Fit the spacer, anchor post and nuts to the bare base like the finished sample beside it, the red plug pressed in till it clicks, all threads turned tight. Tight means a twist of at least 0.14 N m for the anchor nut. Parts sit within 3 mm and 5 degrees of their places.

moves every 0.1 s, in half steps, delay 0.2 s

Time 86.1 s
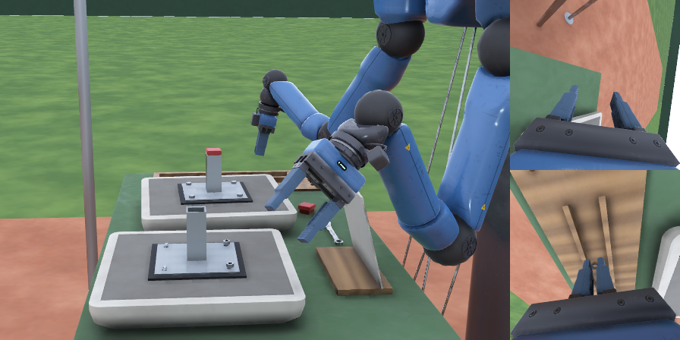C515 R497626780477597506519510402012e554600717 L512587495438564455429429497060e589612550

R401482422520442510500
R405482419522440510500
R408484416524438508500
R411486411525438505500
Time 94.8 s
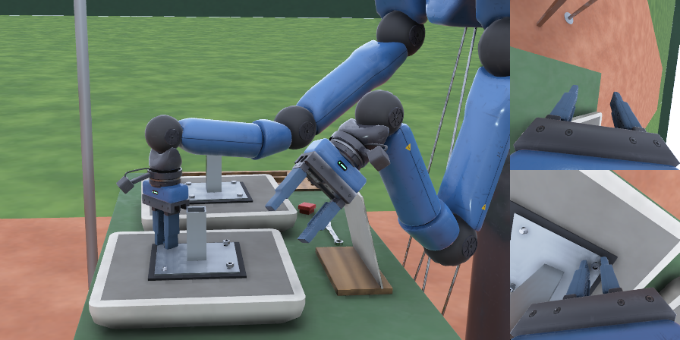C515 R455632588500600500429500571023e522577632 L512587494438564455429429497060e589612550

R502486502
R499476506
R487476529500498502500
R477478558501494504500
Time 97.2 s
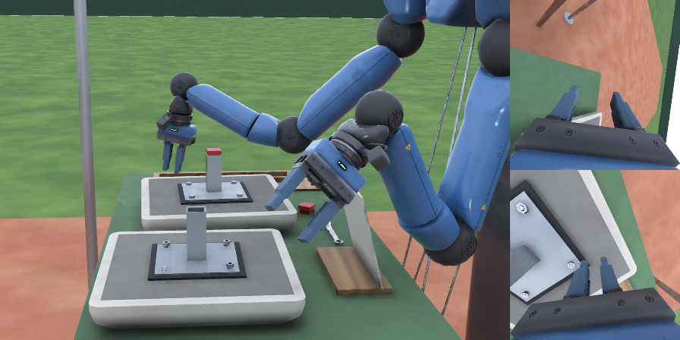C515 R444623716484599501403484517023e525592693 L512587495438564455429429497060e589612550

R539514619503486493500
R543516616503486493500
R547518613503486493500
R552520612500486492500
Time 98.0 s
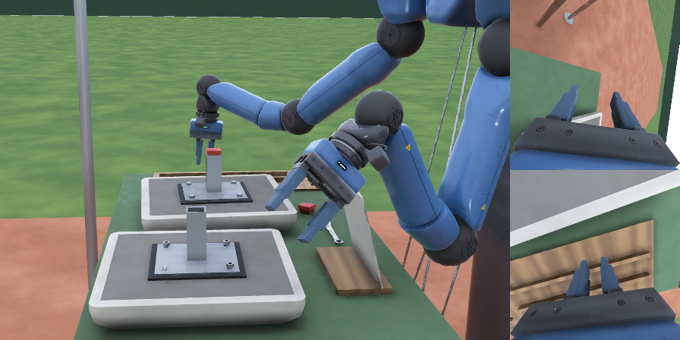C515 R464632766495600500400495495023e530584717 L512587495438564455429429497060e589612550

R545524563501496494500
R530520539501498496500
R518522517502498498500
R505522505
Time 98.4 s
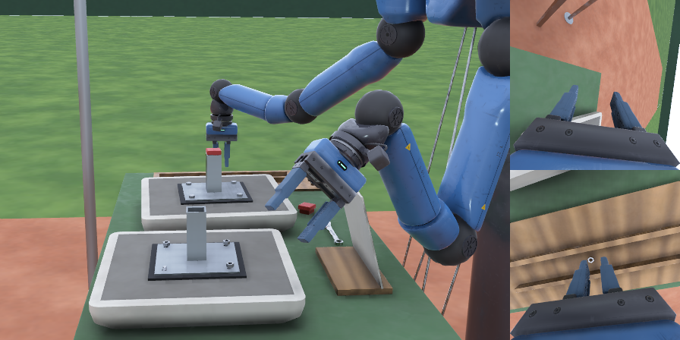C515 R475638780500600499400500491023e532579725 L512587495438564455429429497060e589612550

R500514500
hold
hold
hold
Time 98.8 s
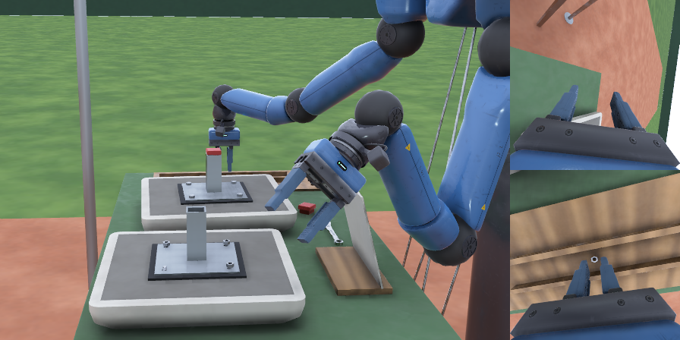C515 R475641781500600500400500490023e532579725 L512587495438564455429429497060e589612550

R502512500
R502524500
R502526500
R502524500
R500520500
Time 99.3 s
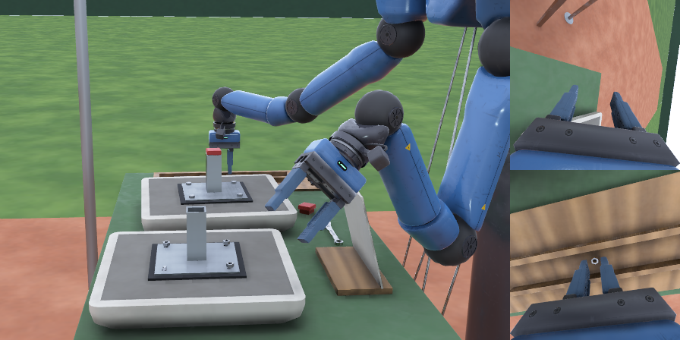C515 R475644781500600500400500490023e532579726 L512587495438564455429429497060e589612550

R500514502
R500508500
hold
hold
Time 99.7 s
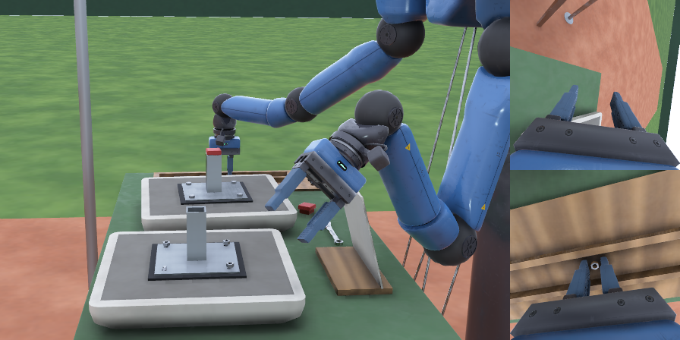C515 R476648781500600500400500490023e532578726 L512587495438564455429429497060e589612550

hold
R500498500500502498477
hold
hold
hold
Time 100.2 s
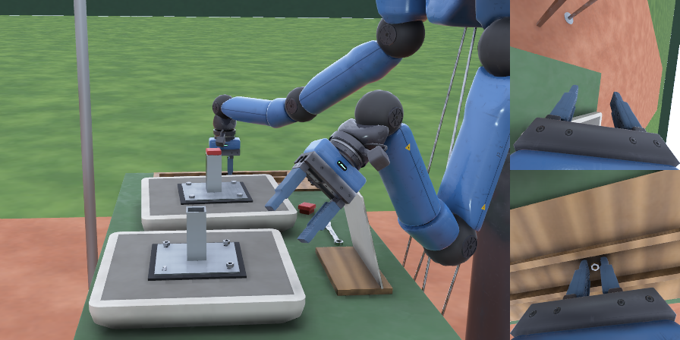C515 R475648781501600500400501491023e532578726 L512587495438564455429429497060e589612550

hold
hold
hold
hold
hold
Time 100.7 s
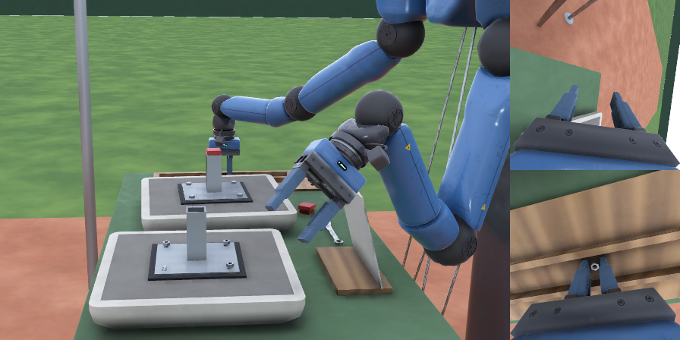C515 R475648781501600500400501491012e532578726 L512587495438564455429429497060e589612550

hold
R500490500500498502500
R500474500
R494456489500490502500
R478440472501476504500
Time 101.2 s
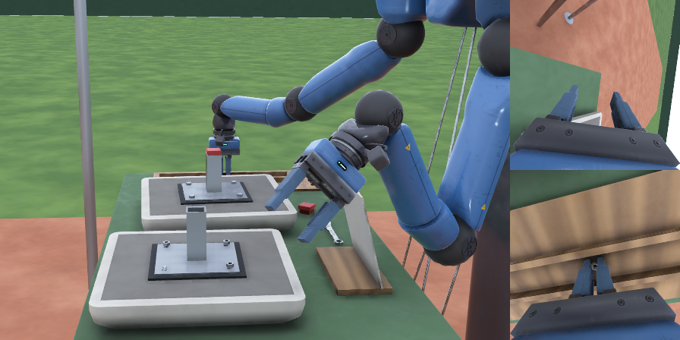C515 R475647781500600500400500491012e532579725 L512587495438564455429429497060e589612550

R463438446499462504500
R448442423499448506500
R441452406502438508500
R439462398502432508500
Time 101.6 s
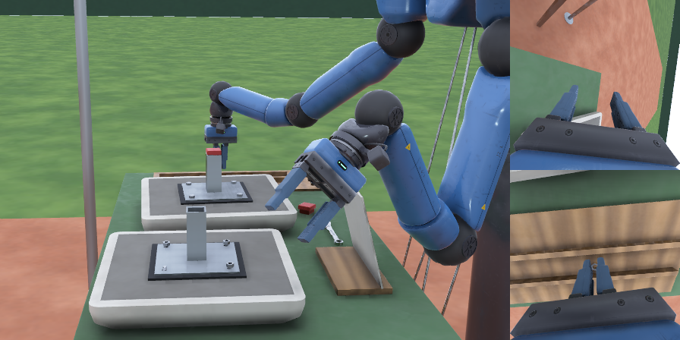C515 R469634773496600500405497469012e531583719 L512587495438564455429429497060e589612550

R442468393503426507500
R446472390506420509500
R449478388506416509500
R453482385507410507500
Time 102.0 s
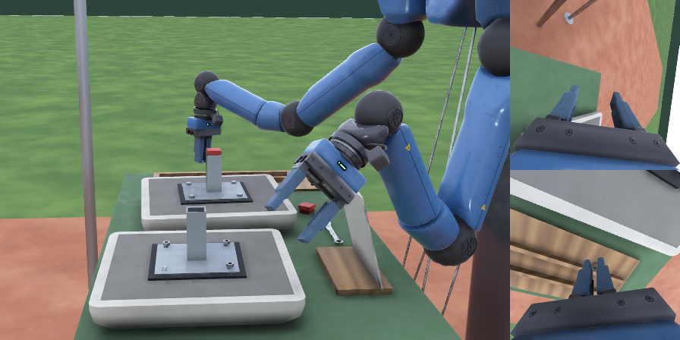C515 R456626750491600499435493424012e527588708 L512587495438564455429429497060e589612550

R459486384509408506500
R463488383511406506500
R467490384511404506500
R471492385513402506500
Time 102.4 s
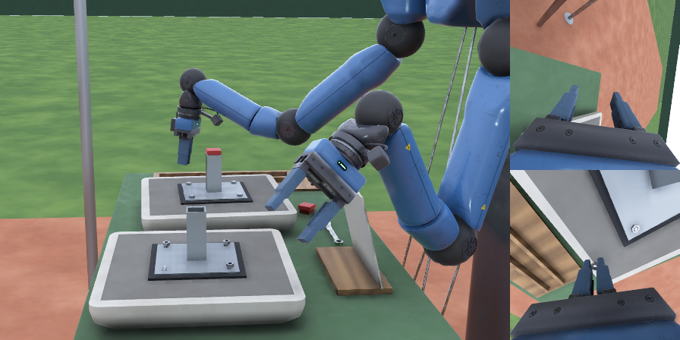C515 R447623724486599498498498400012e525591696 L512587495438564455429429497060e589612550

R477496384513402506500
R483496383515402503500
R488498384515404503500
R492498385515404503500
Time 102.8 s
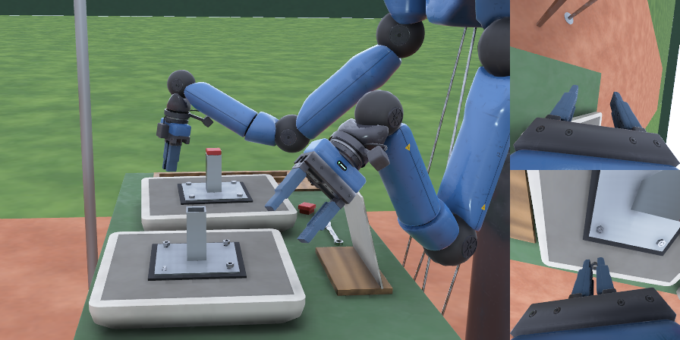C515 R441621698484599497567509426012e523592684 L512587495438564455429429497060e589612550

R498500384515402501500
R502502384515402501500
R507504380515404501500
R511504380514404499500
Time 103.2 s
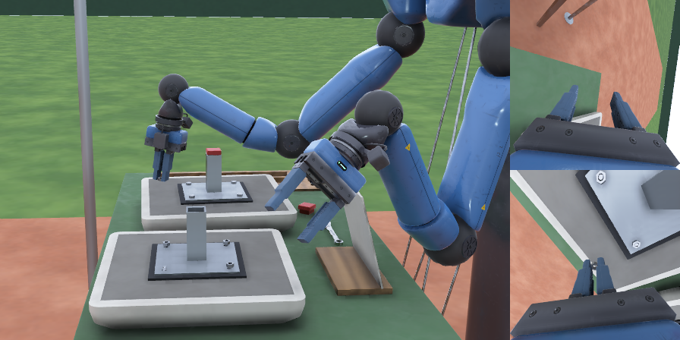C515 R440621672485599498599515492012e523593672 L512587495438564455429429497060e589612550

R517504380514404497500
R521504380511406496500
R523504379509408496500
R525502379509412496500
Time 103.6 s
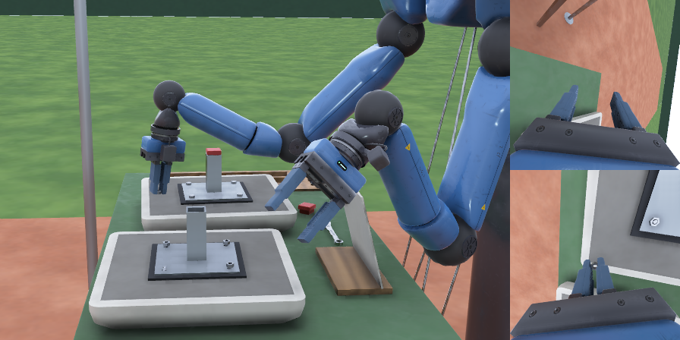C515 R443622646487599498578511562012e523592659 L512587495438564455429429497060e589612550

R527502379509416496500
R530500380507420495500
R528498380505426493500
R523494379504432491500
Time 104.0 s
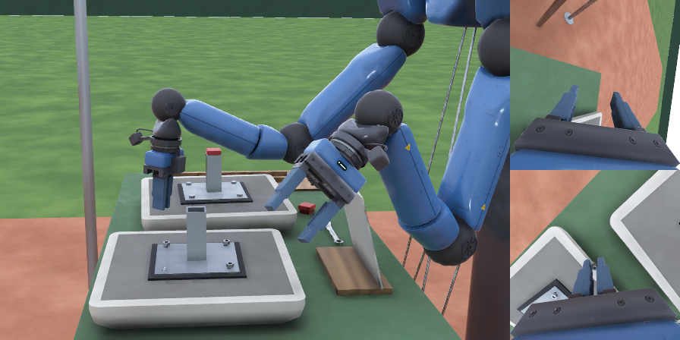C515 R449623619492600499523503597012e524588646 L512587495438564455429429497060e589612550

R517492387503442493500
R511488400501454494500
R505488422499468494500
R500490449499480496500
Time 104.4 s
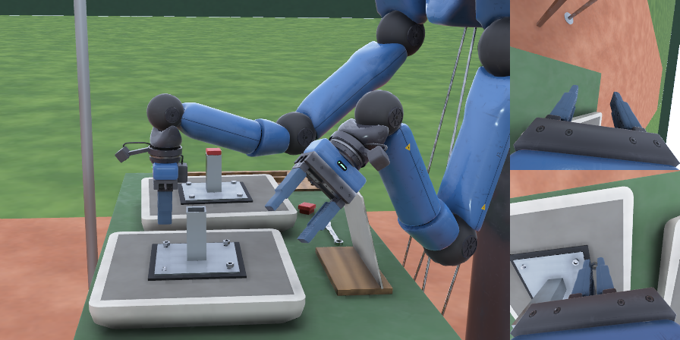C515 R453622593498600500475499597012e521576632 L512587494438564455429429497060e589612550

R499494474500490498500
hold
hold
hold
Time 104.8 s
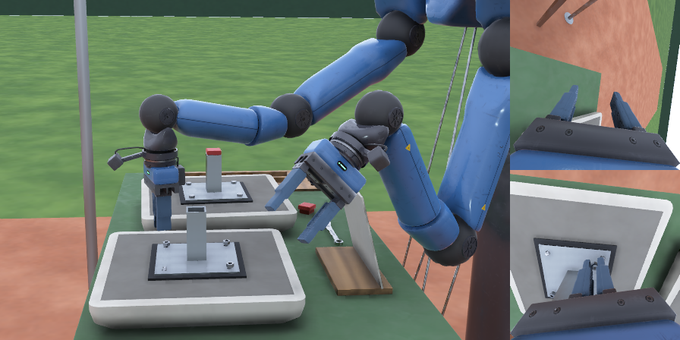C515 R454620583501600501462500592012e519569628 L512587494438564455429429497060e589612550

hold
B501503500
B502515500
R500500498 B505531500
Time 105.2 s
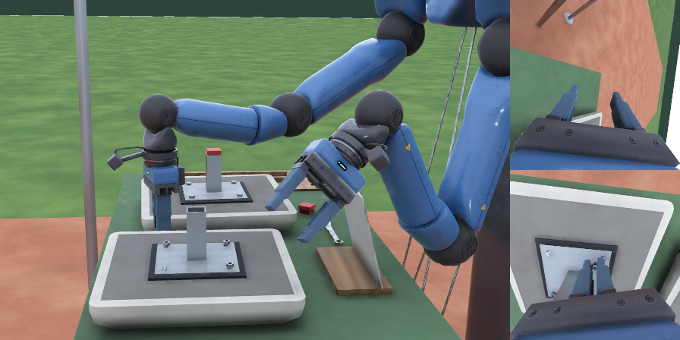C515 R454620583501600500462500593012e519569627 L512587495438564455429429497060e589612550

B507542501
B507546502
B506541501
B504529500
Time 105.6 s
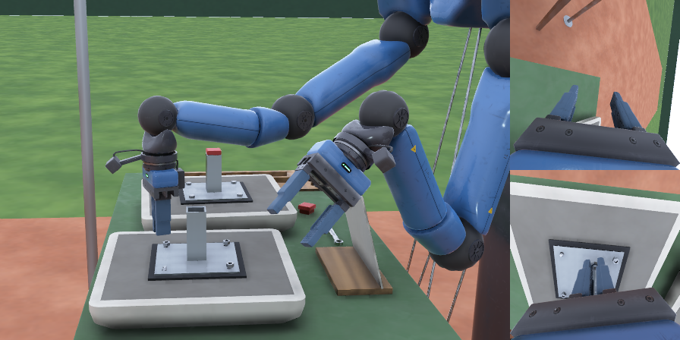C515 R455620570501600500462501593012e521569611 L514587481438564455429429498060e591612534

R498496513498500500500 B502512500
hold
hold
hold
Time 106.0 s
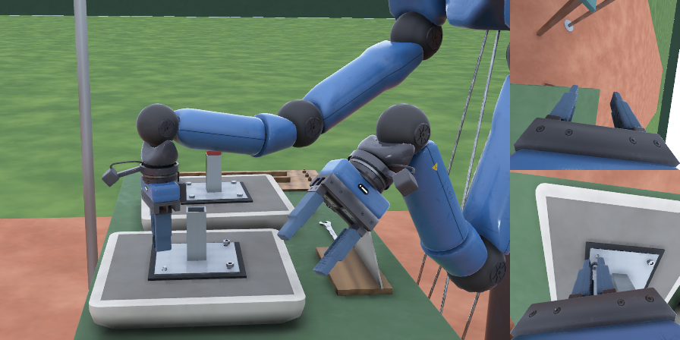C515 R457620556500600501462499592012e522569603 L516588468438564455429429497060e592612525

hold
hold
hold
hold
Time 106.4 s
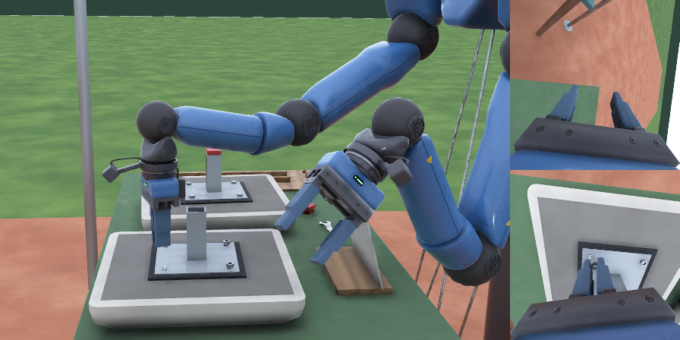C515 R456620559501600500462500592012e522569603 L515587471438564455429429497060e592612526

hold
R501500504
hold
R503508495
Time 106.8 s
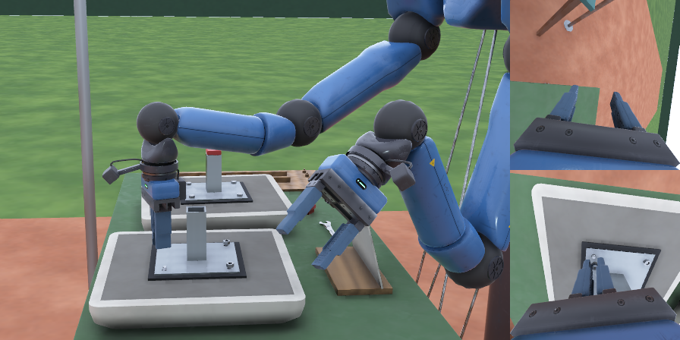C515 R456620559501600500462500592012e522569603 L515587470438564455429429497060e592612526

R505518495
R506522497500498502500
R506518499
R504510501498500500500
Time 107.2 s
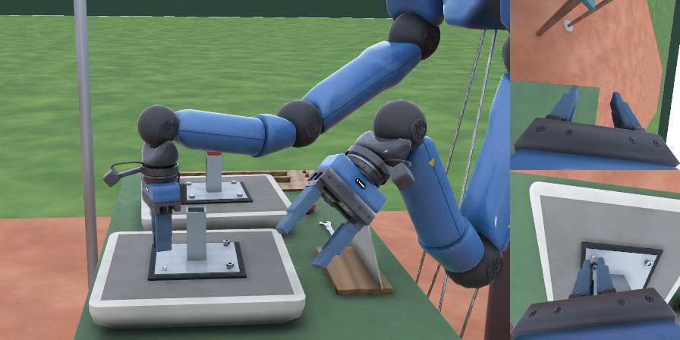C515 R457623558501600500462500592012e523570603 L516588470438564455429429497060e592612526

hold
R500500500
hold
hold
